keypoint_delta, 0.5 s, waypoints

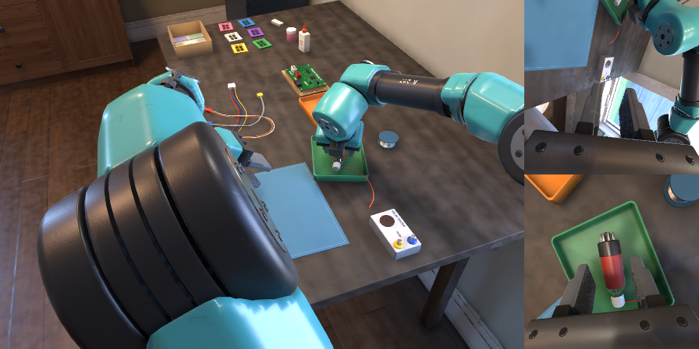R 154 656 784, 14 86 49, 96 0 -28, 46. L -33 494 534, 69 61 39, 56 -79 25, 24. Camera 708, -3 69 73, 100 4 0

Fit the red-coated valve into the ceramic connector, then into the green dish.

R493408476500501499500501499 L500500500500500500500500500
